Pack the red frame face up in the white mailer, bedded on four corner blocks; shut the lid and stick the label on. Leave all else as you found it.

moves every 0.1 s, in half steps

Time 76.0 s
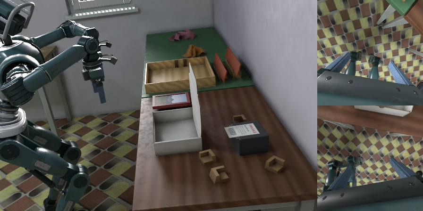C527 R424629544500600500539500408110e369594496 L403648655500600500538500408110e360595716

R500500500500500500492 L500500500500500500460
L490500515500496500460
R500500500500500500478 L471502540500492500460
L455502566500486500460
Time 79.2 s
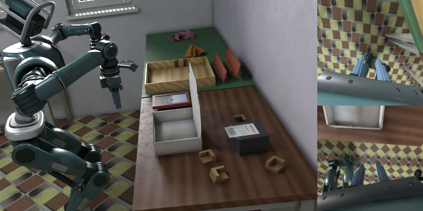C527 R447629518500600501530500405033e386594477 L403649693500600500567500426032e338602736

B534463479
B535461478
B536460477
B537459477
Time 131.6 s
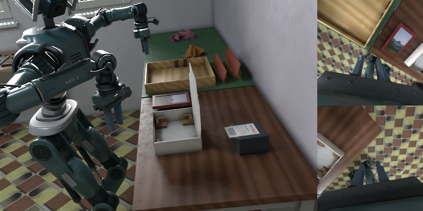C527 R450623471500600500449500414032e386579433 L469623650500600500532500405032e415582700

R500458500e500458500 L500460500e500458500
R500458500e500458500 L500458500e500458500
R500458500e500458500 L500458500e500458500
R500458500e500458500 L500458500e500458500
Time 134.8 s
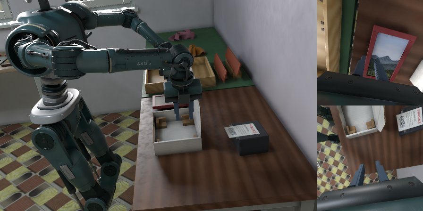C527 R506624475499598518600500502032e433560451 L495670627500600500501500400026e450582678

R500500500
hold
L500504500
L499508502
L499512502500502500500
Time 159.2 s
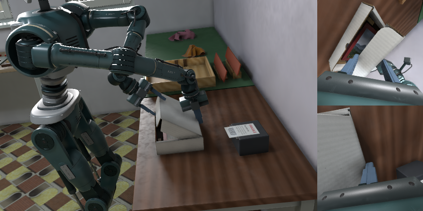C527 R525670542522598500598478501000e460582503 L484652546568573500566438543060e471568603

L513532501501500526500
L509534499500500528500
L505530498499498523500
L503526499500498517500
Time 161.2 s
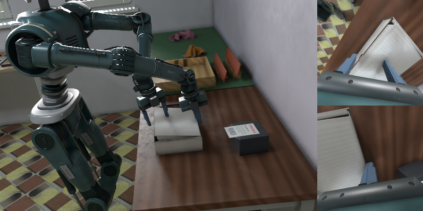C527 R524671543521598500598479501000e460582503 L480667545515599500589486543076e472577612

L492524499
L496526499
L496526499
L498526499
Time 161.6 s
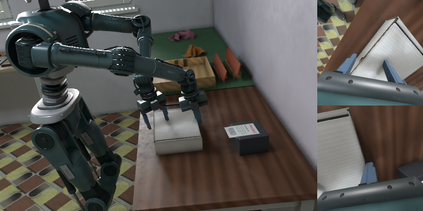C527 R524671543521598500598479501000e460582503 L479671545515599500589487543076e471580611

L498524499
L498522499
L498524499
hold
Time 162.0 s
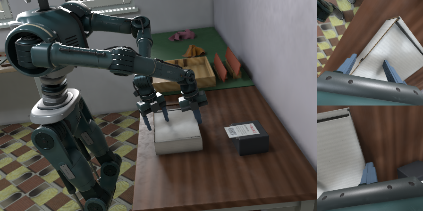C527 R524671543521598500598479501000e460582503 L479672545516599502589485543076e471581610

L498524499
hold
hold
R506478496500500500500 L498510499495502507490
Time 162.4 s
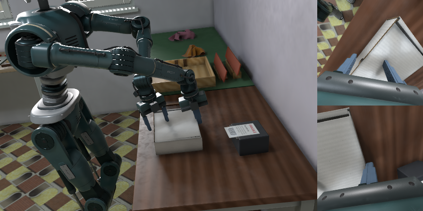C527 R524671543521598500598479501000e460582503 L479672545517599502589484543076e471581609

R513458488500500496540e505464483 L499496502495502507474
R528448468501500481500e501446460 L500482504491500507500
R538456442502498468500e494456438 L506470513487500506471
R551470415503496454500e482478414 L524468531477502504500
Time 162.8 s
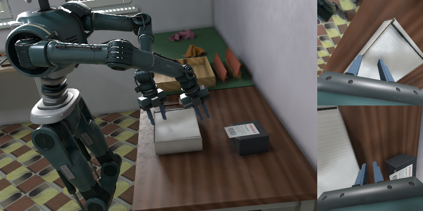C527 R530661534537593501593463502022e460573495 L481668547514599496589490544041e472578614

R559484399502496445500e475498411 L538476545469502503473
R558492400503496443500 L545482554463500503500
R552492411503494448500 L547486557460502504479
R538492429501494460500 L548490559459502506500
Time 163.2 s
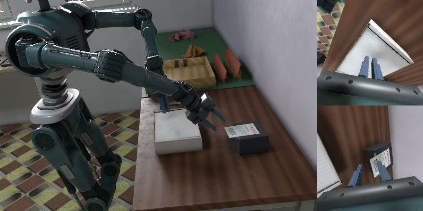C527 R542659513569572504572431503040e454576478 L490664559511594469590504544005e472577639

R529494449501498470500 L547492557462502504491
R518498471500500483500 L538502545469500503500
R507500488 L527514530478500500500
R503498499499500497500 L513524516489500500500
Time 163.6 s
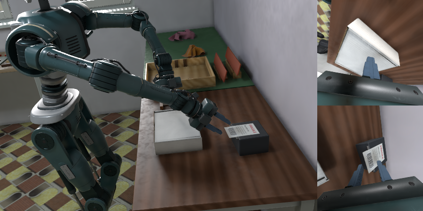C527 R544658508576565505565424504040e450581472 L497665568510586451590514542000e466582655

L504528506
L500526500
L499520497e504504489
L501514498
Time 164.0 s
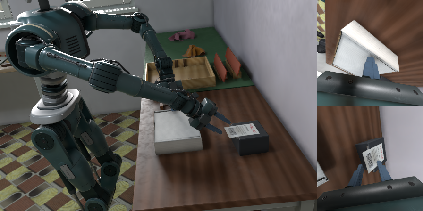C527 R544658508576564505564423504040e450582472 L498669568510586450590514542000e466585655

L500514500
hold
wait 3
R503504499
hold
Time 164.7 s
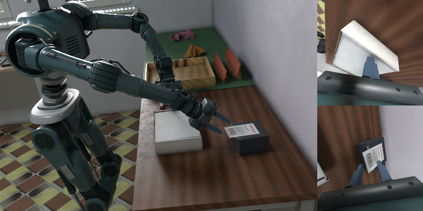C527 R544658508576564504564423504040e450582472 L498669568510586450590514542000e466584655

hold
hold
R508510501
R514518501500498500500
R519520501
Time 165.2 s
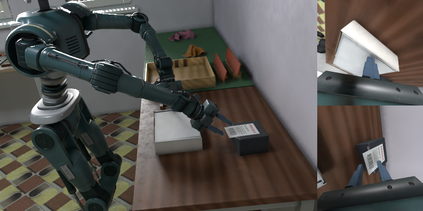C527 R546660508577564505564423504040e451583474 L498669568510586450590514542000e466584655

R522516498 L500516500
R520510499
R514506501
R508504501
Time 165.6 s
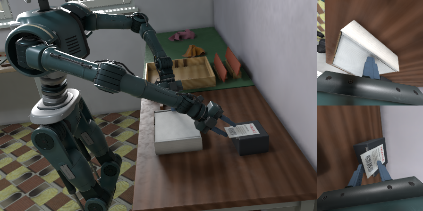C527 R550662509577564505564423504040e452585478 L498669568510586450590514542000e466584655

hold
hold
R503502499500500500494
R503500499
R503500499500500500494
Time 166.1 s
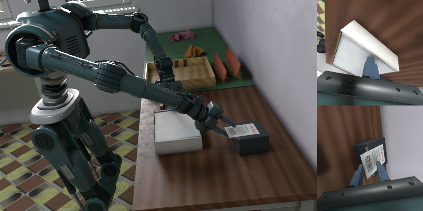C527 R550662509577564505564423504034e452585478 L498669568510586450590514542000e466584655

R501500498500500500494
hold
hold
R504502500500500500494
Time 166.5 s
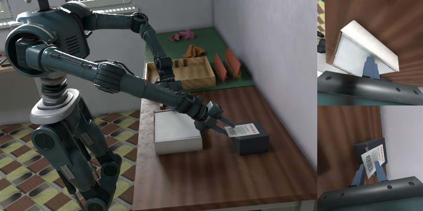C527 R549662508577564505564423504028e452585478 L498669568510586450590514542000e466584655

R504500500
R506494500500500500494
R506496500
R509498499500500500494
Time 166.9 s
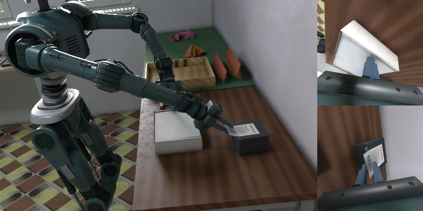C527 R549661508576564505564423504017e452584477 L498669568510586450590514542000e466584655

hold
R509502499500500500497
hold
R506506500500500500497
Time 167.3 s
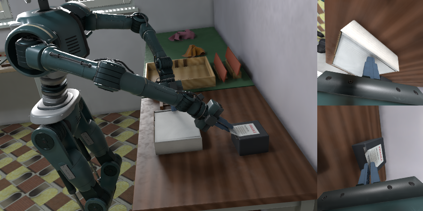C527 R550660508576564505564423504006e452584478 L498669568510586450590514542000e466584655

hold
hold
hold
R497496501
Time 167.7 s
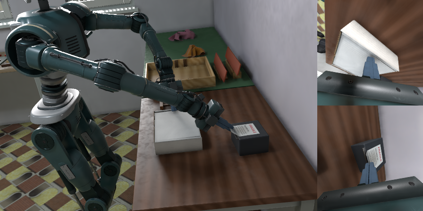C527 R550660508577564505563423504000e452584478 L498669568510586450590514542000e466584655

R497482501
R501462498500500504500
R501450498500500506500
R502438501499500508500e499446487
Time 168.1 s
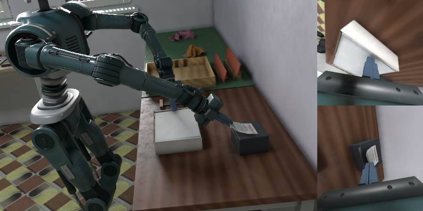C527 R550653508575565505565424504000e453577476 L498669568510586450590514542000e466584655

R493436506500500511500e499446487
R476444518500500511500
R453464533500502511500
R428486547499502508500
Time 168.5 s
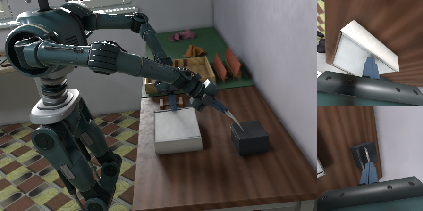C527 R544641512571571504571429504000e452567472 L498669568510586450590514542000e466584655

R411500558500504506500
R402506563500504506500
R401506567e500496500
R400508564500504504500
